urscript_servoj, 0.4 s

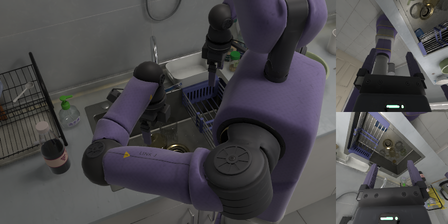R joints 7 123 -30 145 94 -51 42, 181 -275 554, 0 0 -100, 0 100 0, 68. L joints 74 9 -84 103 -105 97 -87, 273 -51 523, 0 0 -100, 0 -100 0, 68. Torso joints 616. Camera 5 443 1193, 28 -61 -74, -92 -39 -3
servoj([0.1260, 2.1496, -0.5234, 2.5242, 1.6445, -0.8952, 0.7372]) # right
rq_move(0) # right
servoj([1.2968, 0.1537, -1.4714, 1.8005, -1.8349, 1.6844, -1.5238]) # left
rq_move(0) # left
set_torso([0.616])

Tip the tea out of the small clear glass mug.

servoj([0.1285, 2.1497, -0.5239, 2.5200, 1.6536, -0.8969, 0.7284]) # right
rq_move(150) # right
servoj([1.3118, 0.1533, -1.4571, 1.8081, -1.8150, 1.7000, -1.5175]) # left
